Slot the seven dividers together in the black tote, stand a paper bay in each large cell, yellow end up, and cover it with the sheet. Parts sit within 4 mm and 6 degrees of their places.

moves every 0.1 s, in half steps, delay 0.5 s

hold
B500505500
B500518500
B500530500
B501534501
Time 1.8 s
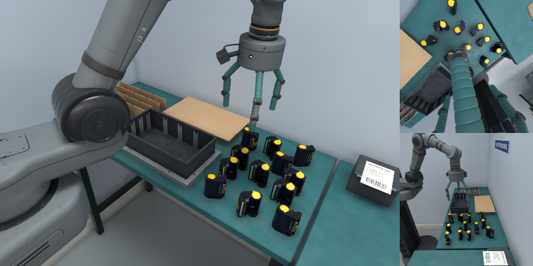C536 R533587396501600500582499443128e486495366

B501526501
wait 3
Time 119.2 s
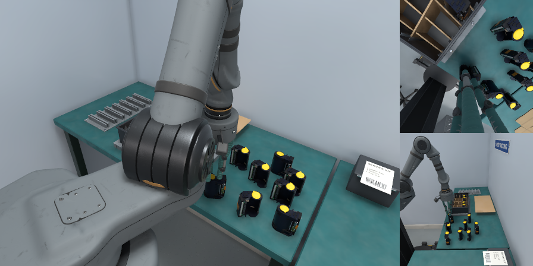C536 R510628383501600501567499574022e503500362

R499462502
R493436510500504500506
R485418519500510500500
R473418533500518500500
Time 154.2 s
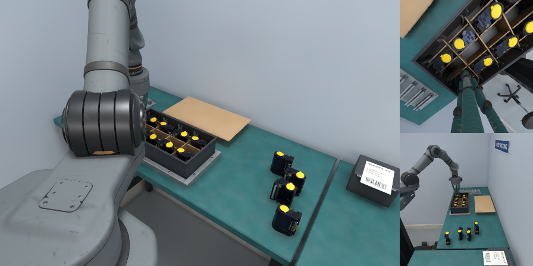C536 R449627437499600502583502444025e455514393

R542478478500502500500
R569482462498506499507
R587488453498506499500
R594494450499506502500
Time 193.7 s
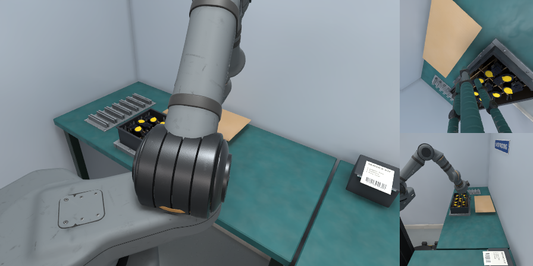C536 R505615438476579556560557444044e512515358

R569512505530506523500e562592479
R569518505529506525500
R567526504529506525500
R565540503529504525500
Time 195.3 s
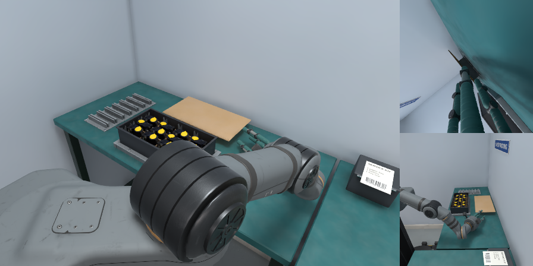C536 R545638441460517590517598489044e544585345

R494502513
R487506527
R479508541
R479510549
R482508541
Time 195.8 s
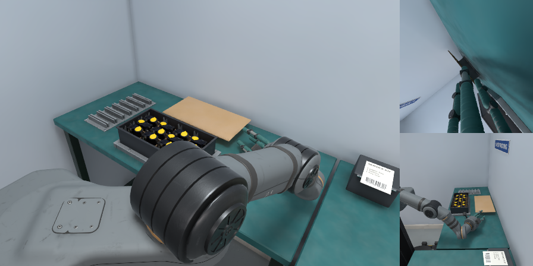C536 R544638441460517590517598489044e544585345

R488506528
hold
hold
R500500500
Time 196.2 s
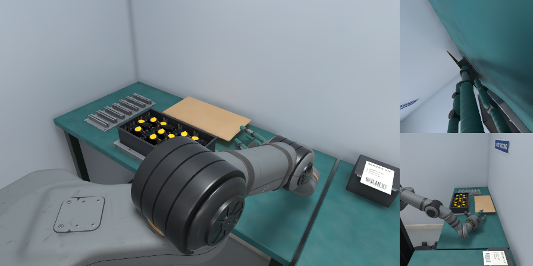C536 R541639447459517590517598489044e541588351

R499500502500502500460
R499500502500500500460
R500500500498500499460
R501500498498500499461
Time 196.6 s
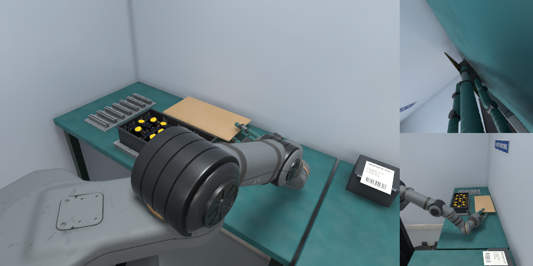C536 R539641452460517590517598489044e539589353

hold
hold
hold
hold
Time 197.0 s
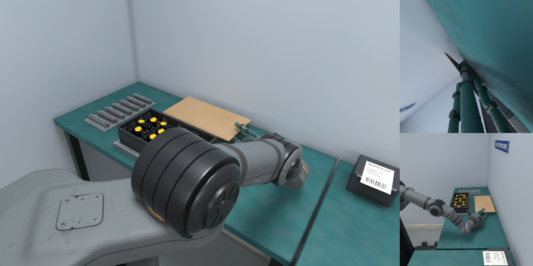C536 R539641452460517590517598489035e539588354

R500502500
R500502500500500500500
hold
hold
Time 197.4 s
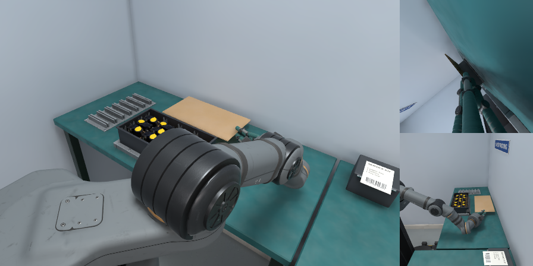C536 R539640452460518590517598488010e539588354

hold
R502490501502500504500
R502478501508500510500
R500466500512500515500
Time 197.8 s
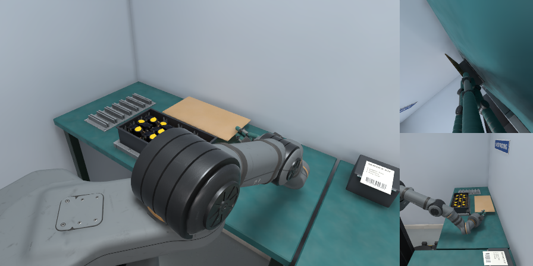C536 R539640452460517590516598489009e539589353

R498460499512500518500
R499444497512500515500
R495434489509500511500
R479446464
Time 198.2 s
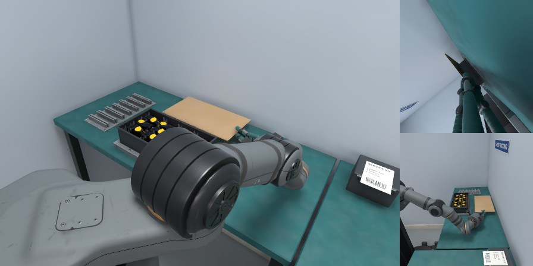C536 R539639452460514591514599491008e539590353

R463468437
R451486419e489462444
R446496413
R442502410
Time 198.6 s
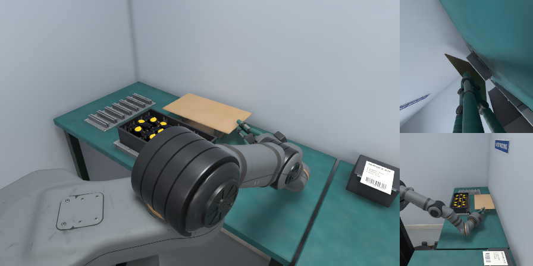C536 R539629452459502591503600499007e540586352

R443502409
R443502409
R445504410
R446504415
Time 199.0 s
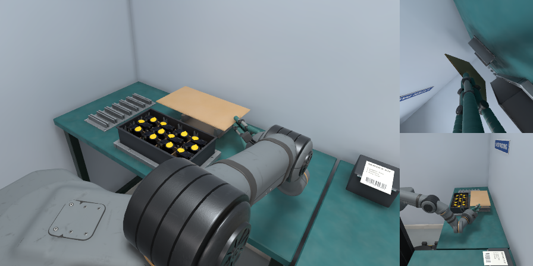C536 R529623436460501592501600500007e537575340

R451502423
R461502440
R475502459e502500494
R487502479502496501500e512504503
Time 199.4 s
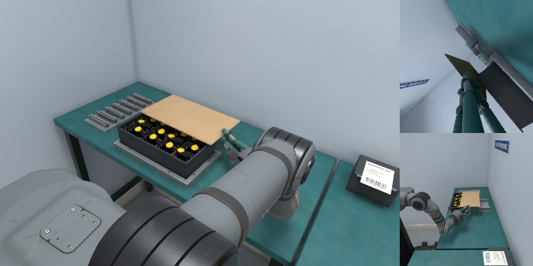C536 R517623416460501592501600499007e532569330

Re508504506
hold
hold
hold
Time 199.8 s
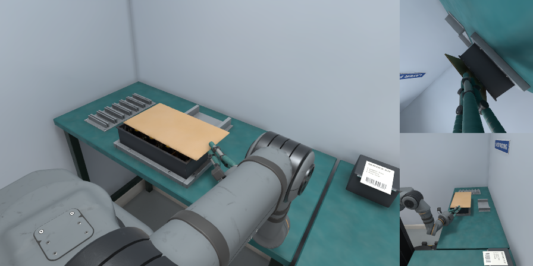C536 R509624403460501592501600500007e530567324

hold
hold
R499512502501500503500
R501522503502498504500
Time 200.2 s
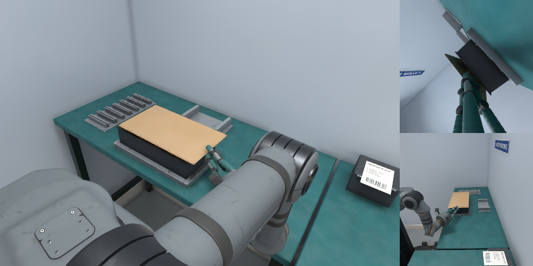C536 R508624402458500591501600501007e531567325

R502524504
R502518501
R500510500
hold
hold
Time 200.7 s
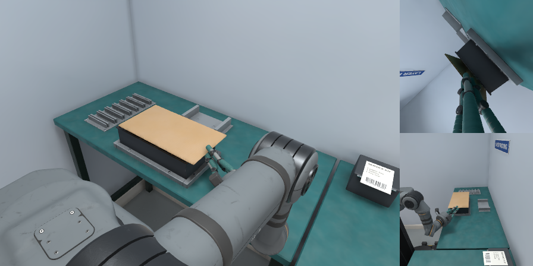C536 R508626402458499591499600501007e531571325

R500502500500500500519
hold
hold
hold
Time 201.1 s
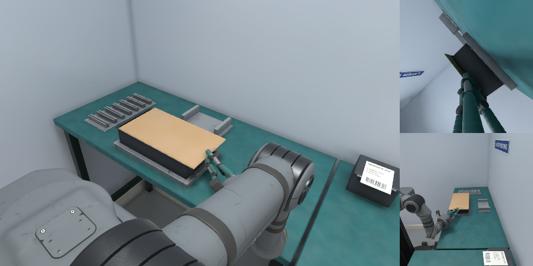C536 R508629403458498591499600502007e531573325

hold
hold
R503500499
R514502490
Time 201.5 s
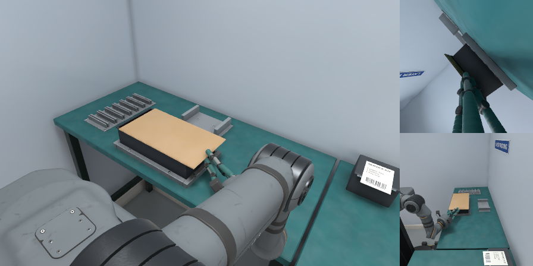C536 R508629403458498591499600502021e531574325

R526502484
R533498486
R536490497
R529484517
R520480531
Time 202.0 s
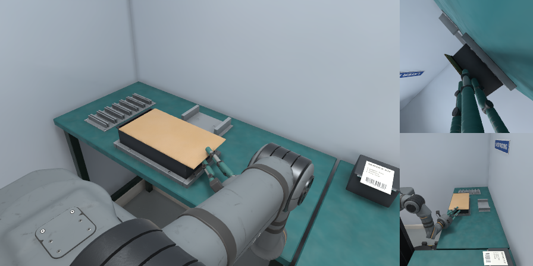C536 R509629402458498591499600502026e532574324

R498486532
R480494525
R474498521
R477500516
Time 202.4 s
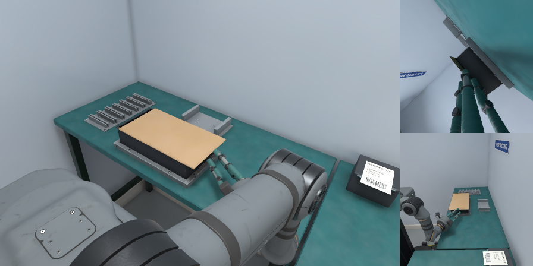C536 R516628400458498591499600502026e536573322

hold
R497500501
R514498490
R525496481
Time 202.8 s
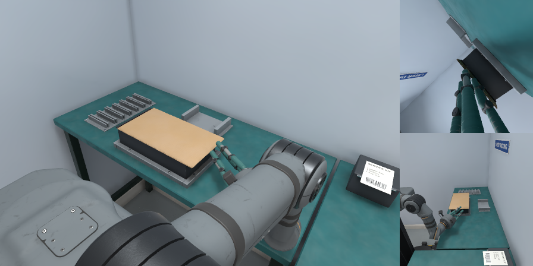C536 R515625407457498590499600501026e534571327

R529494479
R526496484
R514498490
hold
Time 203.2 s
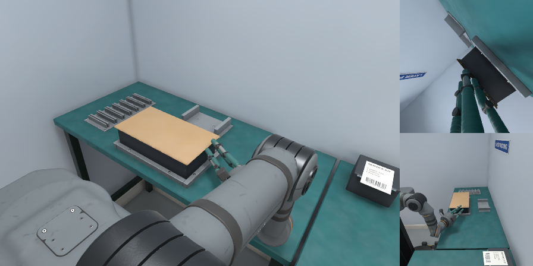C536 R513625408457498590499600502026e534571327

hold
hold
hold
hold
